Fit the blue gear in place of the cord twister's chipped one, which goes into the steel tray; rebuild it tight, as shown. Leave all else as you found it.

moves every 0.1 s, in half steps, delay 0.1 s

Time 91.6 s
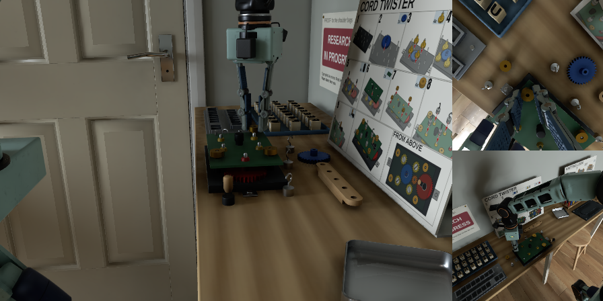C518 R511550453500600500592500462022e445443407

R498500498500388500500
R498500498500388500500
R498500498500390500500
R498500498500388500500
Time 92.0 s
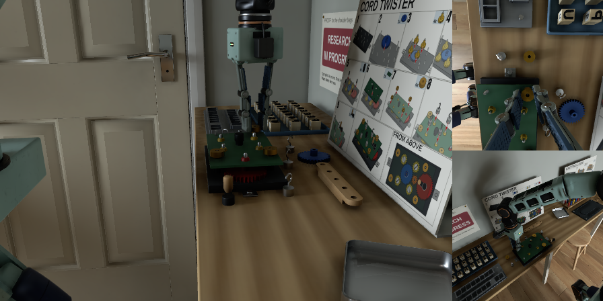C518 R511549453500600500590500544022e449445402

R498500498502388500500
R498500498502388500500
R498500498502392500500
R498500498500426500500
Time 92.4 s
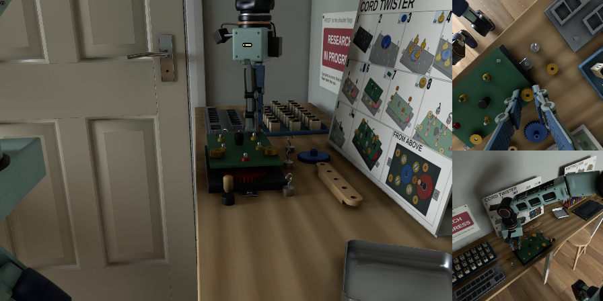C518 R511549453500600500526500597022e452448396

R498500498500472500500
hold
hold
R498500498500502500512
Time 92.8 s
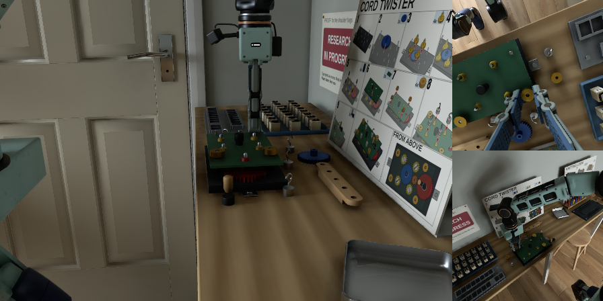C518 R511549453500600500504500600022e454450394

hold
hold
hold
R500500502500518502500
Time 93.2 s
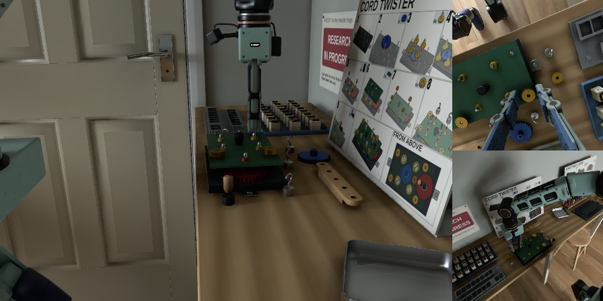C518 R511549453500600500504500600034e454450394

R500500500500562502500
R500500500500598500500e488486519
R498500502500610500500
R500500500498610500500
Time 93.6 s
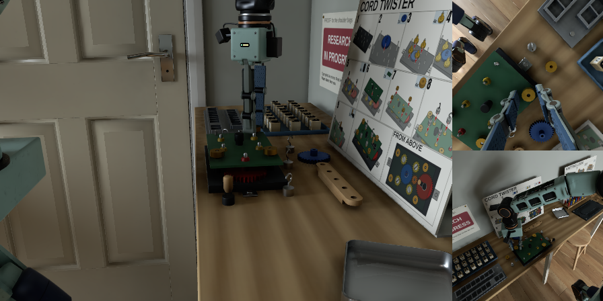C518 R511549453500600500554500584034e452448396

R500500500498612500500
R500500500500612500500
R500500500500612500500
R500500500498612500500
